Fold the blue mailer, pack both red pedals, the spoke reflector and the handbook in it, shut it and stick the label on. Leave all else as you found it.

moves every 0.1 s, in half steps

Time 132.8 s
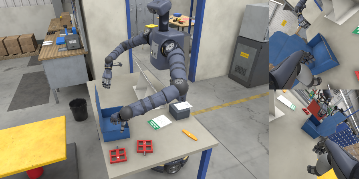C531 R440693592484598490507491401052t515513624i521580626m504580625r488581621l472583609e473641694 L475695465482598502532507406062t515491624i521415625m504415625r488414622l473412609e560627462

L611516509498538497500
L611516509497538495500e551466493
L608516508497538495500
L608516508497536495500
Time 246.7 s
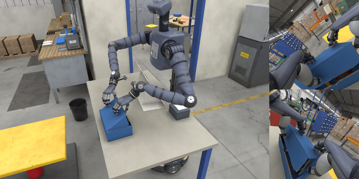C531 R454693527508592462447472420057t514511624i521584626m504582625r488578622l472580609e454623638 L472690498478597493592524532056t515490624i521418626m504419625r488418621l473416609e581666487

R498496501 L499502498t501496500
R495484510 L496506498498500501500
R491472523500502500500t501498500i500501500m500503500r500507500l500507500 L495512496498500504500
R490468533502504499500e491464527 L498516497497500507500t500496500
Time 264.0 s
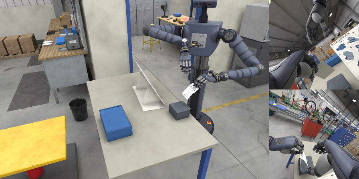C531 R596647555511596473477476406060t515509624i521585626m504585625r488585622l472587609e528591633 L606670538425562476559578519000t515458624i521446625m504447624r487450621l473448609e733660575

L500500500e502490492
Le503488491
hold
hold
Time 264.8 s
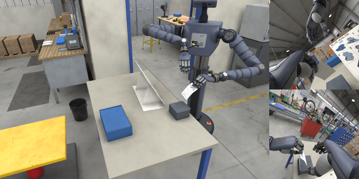C531 R593647555510596472475476406060t515509624i521585626m504585625r488585622l472587609e527591634 L603670537425562477559579518000t515458624i521446625m504447624r487450621l473448609e732659572

B529500489
L492504495 B539500490
B548500486
B555500480
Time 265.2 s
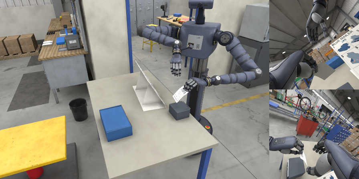C531 R575647544509596472468476408060t515509624i521585626m504585625r488585622l472587609e516591629 L583670526423562483560579514000t515458624i521446625m504447624r487450621l473448609e716659553

B561500476
B565500472
L496502501 B567500469
B566500467
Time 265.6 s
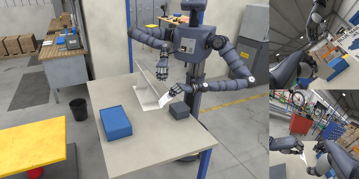C531 R547648529506596471460476412060t515509624i521585626m504585625r488585622l472587609e497591620 L553670510422562490561579508000t515458624i521446625m504447624r487450621l473448609e689659526

R498500501 B564500467
B560500468
B554501470
B546501473
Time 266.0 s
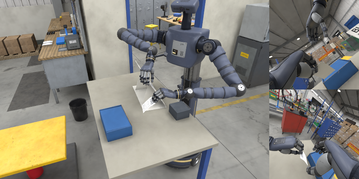C531 R520648518504596471452476415060t515509624i521585626m504585625r488585622l472587609e479591613 L526670499422562497562578503000t515458624i521446625m504447624r487450621l473448609e661659502

B537501476
B528501481
L505496504 B517501488
hold
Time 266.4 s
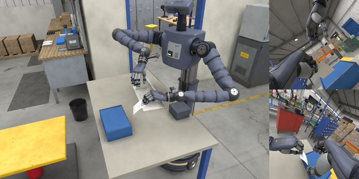C531 R508648515503596471449476418060t515509624i521585626m504585625r488585622l472587609e469591611 L513671496422562501562578500000t515458624i521446625m504447624r487450621l473448609e646659490

hold
R507496503 L507496503
hold
hold
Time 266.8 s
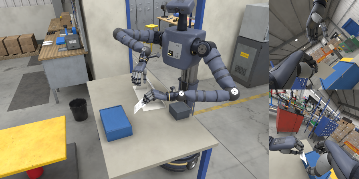C531 R509647516502596470449476418060t515509624i521585626m504585625r488585622l472587609e469591611 L514670496421562501562579500000t515458624i521446625m504447624r487450621l473448609e646659490

hold
hold
hold
hold
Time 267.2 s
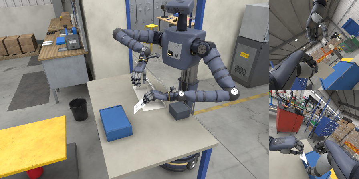C531 R509647516502596471449476418060t515509624i521585626m504585625r488585622l472587609e469591611 L514670496421562501562579500000t515458624i521446625m504447624r487450621l473448609e646659490

hold
R462524508506492501500t500501500r500497500l500497500 L466492506501494497500 B500500500
R425546518513482501500t500512500i500495500m500497500 L433482510501486494500
R405556526516478502500t500503500i500497500 L417476516501484494500
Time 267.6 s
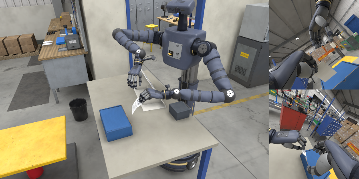C531 R500654518503597477456481412053t515515625i521582626m504583625r488583622l472584609e467592617 L505668497423564496564577505000t515458624i521446625m504447624r487450621l473448609e638660489

R405554526516478502500t500513499i500493500m500496500e491498549 L418478518501484494500
R410554523516480502500t500496500i500500499m500499500 L422482515499484496500
R415552520515480505500i500501500 L427488512499484496500
R416554521515478505500 L428496511501484494500
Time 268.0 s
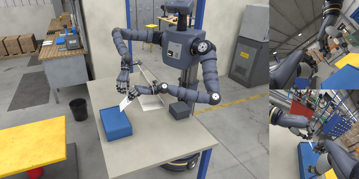C531 R481666523504599489471491405052t515514625i521581625m504581625r488582622l472584609e466592625 L488665500426567488565575512000t515458624i521446625m504447624r487450621l473448609e619665490

R412554522514478503500 L427504512501484494500
R409554521514478503500 L428514514501486494500
R410554523517478503500 L429520513499486496500e424516540
R414554522517478503500 L431526512499486496500
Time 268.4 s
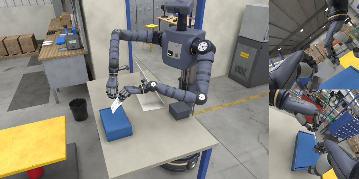C531 R461677529503600501486502401054t515512625i521582626m504581625r488582622l472584609e466595625 L472668503431570480567572520000t515458624i521446625m504447624r487450621l473448609e601670498

R416554521515478505500 L433528510502486496500
R414554522515478505500 L432528513501486494500
R418552520514480503500 L437526513499486496500
R449532514508488502500 L459516507
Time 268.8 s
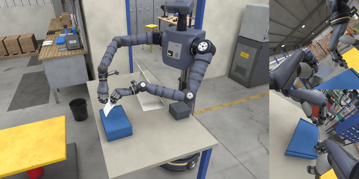C531 R443689534501599512501512401054t515512625i521582626m504581625r488582622l472584609e465609622 L459674505436572474567569527000t515458624i521446625m504447624r487450621l473448609e586672509

R483510504 L487506502
R502498499
hold
hold
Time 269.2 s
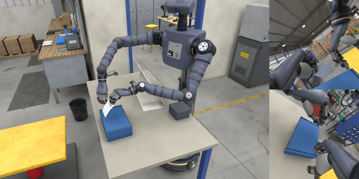C531 R443689534500599512501512401054t515512625i521582626m504581625r488582622l472584609e465611621 L459674505435572474567570527000t515458624i521446625m504447624r487450621l473448609e584672511

hold
R497500502
L500500500
R501498502
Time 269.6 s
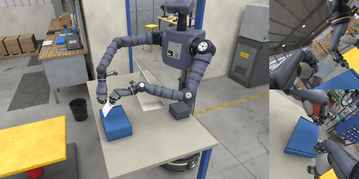C531 R442689534500599512501512401054t515512625i521582626m504581625r488582622l472584609e465611622 L458675505435572474567569527000t515458624i521446625m504447624r487450621l473448609e584672511

hold
hold
hold
R501502497500498500500 L509524506500494500500
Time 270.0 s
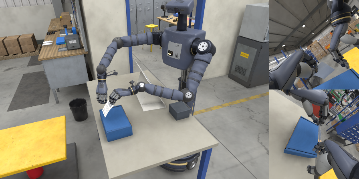C531 R442689534500599512501512401054t515512625i521582626m504581625r488582622l472584609e465611622 L458675505435572474567570527000t515458624i521446625m504447624r487450621l473448609e584672511

R504502495 L519544511500490500500e515526531
R506502494 L518548510
R503504493 L509536503
R502506492 L510530505
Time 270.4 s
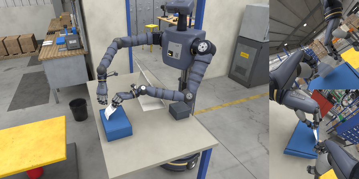C531 R443690533500599512502512401054t515512625i521582626m504581625r488582622l472584609e466611621 L461684507437572471565570529000t515458624i521446625m504447624r487450621l473448609e587676516

R503510491 L519528507t499491497r500501500
R506510484 L523526509499498503500
R511512476e506504472 L524528511499500506500
R515514461e510504457 L522530512497500507500t500491497r500501500
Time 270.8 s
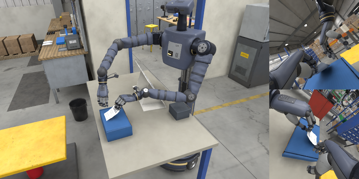C531 R445693529500599512502512401054t515512625i521582626m504581625r488582622l472584609e466613617 L466690509435570471564571529000t515458624i521446624m504447624r487451621l473448609e592680520

R519518449 L519532507495500508500i499506498
R524520439 L516534506497500509500
R528520436 L513532506497500509500e519514533
R524522446 L509520503496500505500
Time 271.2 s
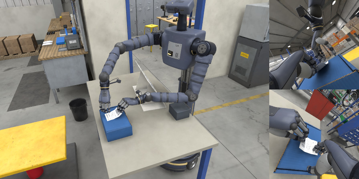C531 R450697516500599512502512401054t515512625i521582626m504581625r488582622l472584609e471616605 L469696510431565469559576527000t515458624i521447625m504447624r487451621l473448609e597684527

R518524462
R510524479
R505524492
R499518498
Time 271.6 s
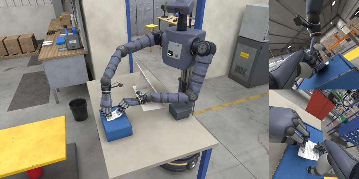C531 R452701511500599512502512401053t515512625i521581625m504580625r488582622l472584609e474621599 L469697510431565468559576527000t515458624i521447624m504447624r487451621l473448609e598684528

R501516502
hold
hold
Rm499503501 Lt501493498i500503499m501503499
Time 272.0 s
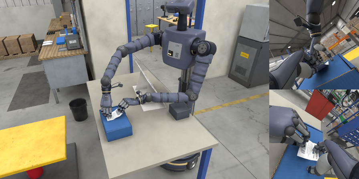C531 R452701511500599510502510401052t515512625i521580625m504580625r488582622l472584609e474621599 L469696510431565468559576527000t515459624i521447624m504447625r487451621l473448609e598684528

Ri500502500 L500502500t500498499i500501499m500501499
Lt500501500i500499500m500499500r500499500l500499500
Rm500504501 Lt500502500i500498500m499498500r500497500l500497500
L497502499t500503500i500496500m500496500r500496500l500496500
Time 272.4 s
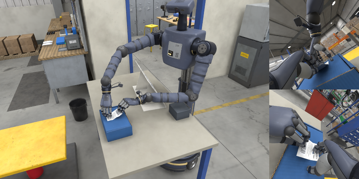C531 R452701511500599510502510401053t515512625i521580625m504580625r488582622l472584609e474621599 L469697510431565468559576527000t514460625i521446624m504445625r487450621l473446609e598684528

Ri500503501m500505501 Lt500504500i500495500m500495500r500495500l500495500
Lt500515500i500487501m500488501r500487500l500487500
Lt501524499i500481501m500484501r500478500l500484501
Lt501524498i500485501m500485501l499486501
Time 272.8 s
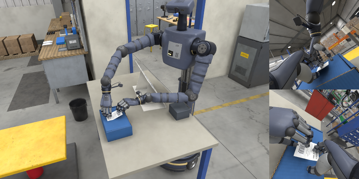C531 R452701511500599510502510401053t515512625i521580626m504581625r488582622l472584609e474621599 L469697510431565468559576527025t514473625i521433625m504434625r487436621l473434609e597684528

Ri500504500m500504501 Lt501519497m500491500r500488500l500489500
Lt500513498l500493499
R499514506506500501500 Lt500506499
Ri499504500 Lt500494502
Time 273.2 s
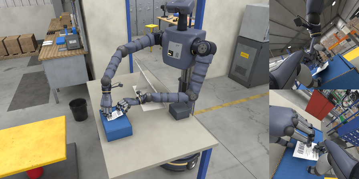C531 R452701511499599511502511401055t515512625i521581625m504583625r488582622l472584609e474621599 L470696510430564468559576527051t516491622i521425626m504425625r487425621l473423609e598684528

Lt500490502
Rm499502502
hold
hold
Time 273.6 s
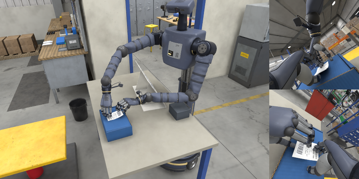C531 R452701511499599511502511401055t515512625i520582625m504582625r488582622l472584609e474621599 L469697510431565468559576527042t516482624i521425626m504425625r487425621l473422609e598684528

L496500498
Rm500502501 L493500497
L492500495
Ri500502500 L492500495
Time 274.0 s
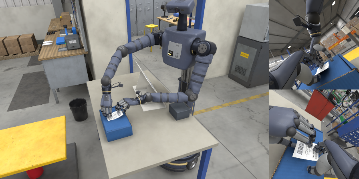C531 R452701511499599510502510401055t515512625i521582625m504582625r488582622l472584609e474621599 L469696510431565468559576527042t516482624i521425626m504425625r487425621l473422609e597684528

L498498497
Ri501501500 L503498501
L508498502
L513498501
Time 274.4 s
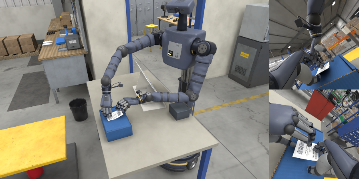C531 R452701511499599510502510401055t515512625i521582625m504582625r488582622l472584609e474621599 L470695510431565468559576527042t516482624i521425626m504425625r487425621l473422609e598684527

L519496497
L523494495
Ri500501500 L526492492
Ri501500500m499501502 L527492490
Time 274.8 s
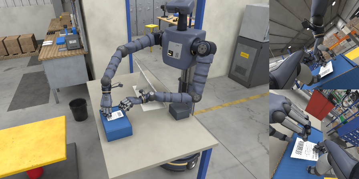C531 R452701511499599510502510401055t515512625i521582625m504582625r488582622l472584609e474621599 L476694509431565468559576527042t516482624i521425626m504425625r487425621l473422609e603684526

Ri500499500 L517496494
hold
hold
hold
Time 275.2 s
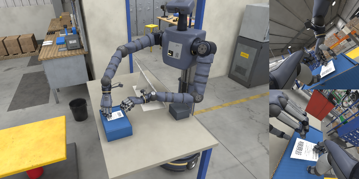C531 R452701511499599510502510401054t515512625i521582625m504581625r488582622l472584609e474621598 L477693509431565468559576527042t516482624i521425626m504425625r487425621l473422609e606685525

Rm499503501
hold
L496502498
L495502496
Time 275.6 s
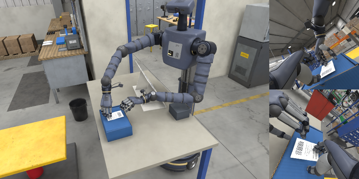C531 R452701511499599511502511401054t515512625i521582625m504581625r488582622l472584609e474621598 L477693508431565468559576527042t516482624i521425626m504425625r487425621l473422609e605685525

hold
hold
hold
R499484517504502499500i500499500 L506478491
R499458527504506499500 L512458485501504497500
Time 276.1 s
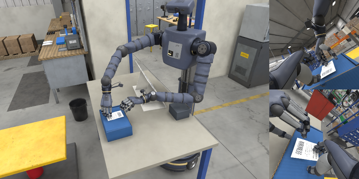C531 R452701511499599511502511401055t515512625i521582625m503582625r488582622l472584609e473620600 L477693508431565468559576527042t516482624i521425626m504425625r487425621l473422609e606684523

R499458527500518500500m501500500e478440536 L509468485502512492500
R503480527497528502500m501498499 L506492487502520484500
R506498527497534502500 L503506486501526480500
R503504527496536501500 L501510487502528477500
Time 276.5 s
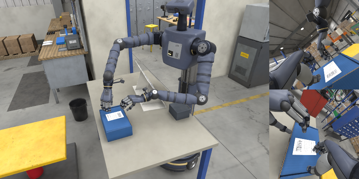C531 R452695518500600510483510402054t515512625i521581625m504582626r488582622l472584609e469608606 L479688505434572478569570519042t516482624i521425626m504425625r487425621l473422609e607676506

R502506525496536501500e495468515 L500514488504528476500
R502504525496536501500e495480518 L500514488505528478500
R505504526496538501500e493496522 L500512488505528478500
R505502526494538502500e490510528 L501510490504528476500
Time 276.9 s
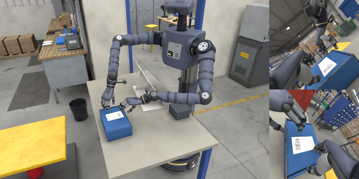C531 R453696523501600506458506410054t515512625i521581625m504582625r488582622l472584609e468603610 L479692503444582492582557504042t516482624i521425626m504425625r487425621l473422609e604660487

R505506526495538503500e490524535 L501514490504528476500
R502504525495536503500 L499514491504526476500
R501508523494534502500 L497514492505526478500
R500508519496530501500 L499512491503526479500
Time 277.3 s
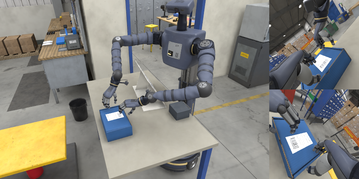C531 R454697528500600501435501424054t515512625i521581625m504582625r488582622l472584609e466608617 L479695502458591504590542488042t516482624i521425626m504425625r487425621l473422609e595638476

R502518513498520501500 L501506487502516484500
R502530506498510501500
R502532503
R503524501 L501500502500500500500
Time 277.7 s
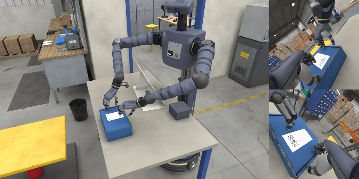C531 R454702530500600500428500431054t515512625i521581625m504582625r488582622l472584609e466613617 L480696500465593507592536482042t516482624i521425626m504425625r487425621l473422609e588625474

R502512499
R503512501
Ri500501501
hold
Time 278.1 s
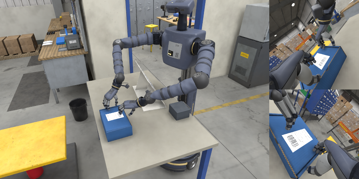C531 R454702530499600499428499431054t515512625i521580625m504581625r488582622l472584609e467613617 L480696500464593507591536482042t516482624i521425626m504425625r487425621l473422609e588625474

Ri500502500
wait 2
Rt500501500i501503500 L500502500
Rm500501501
hold
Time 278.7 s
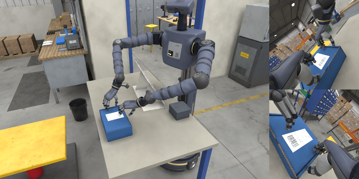C531 R454702530499600499428499431054t515512625i521581625m504581625r488582622l472584609e466613617 L480696500464593507591536482042t516482624i521425626m504425625r487425621l473422609e588625474

hold
Lt501499500i500497500
Ri500502501 Lt523487500i501485500m500491502r500497501
Rm501501502 Lt546466489i503461493m500475503r499480501l498493499
Lt550446472i505442478m500441491r497457495l494481496
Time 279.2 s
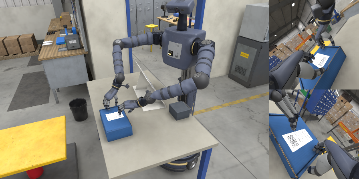C531 R454702530499600499428498431054t515512625i521581626m504581625r488582622l472584609e466613617 L480696500464593507591536482045t551462621i523398623m504407629r487412623l472418609e588625474

R501512502i500503500 Lt527436457i505449472m501440481r496445483l490468487
Lt496444459i503474481m501453476r497458481l491467482
Ri500502500m500502501 Lt486466475i501491491l494478485
Lt488487491i500496496m500491491r499490491
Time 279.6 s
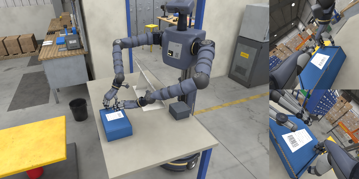C531 R453702530499600499428498431055t515512625i521583626m504581625r488582622l472584609e466613617 L480696500464593507591536482030t560398575i526359599m504348605r483362604l461382591e588625474

Ri500499500 Lt493496500m500497496r499493492l498494494
Ri500498500m500503501 L488512503t496498500m500500499l499495495
L461540513i500499498m500501500r500497497
Rt501500500i500497500 L442564521m500497496l500498498
